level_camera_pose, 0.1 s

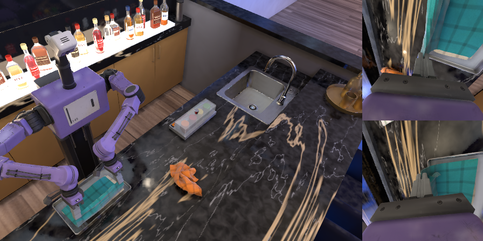R -361 1122 447, 12 91 -40, -73 35 58, 3. L -207 1125 624, 28 93 -23, -70 36 61, 3. Base. Camera 1261, 6 73 68, 100 -8 0
R410781362512591460427535558003 L448781406528593477430536561003 B500500500

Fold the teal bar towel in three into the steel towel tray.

R407785364515589458427539557003 L445786408530592474431540560000
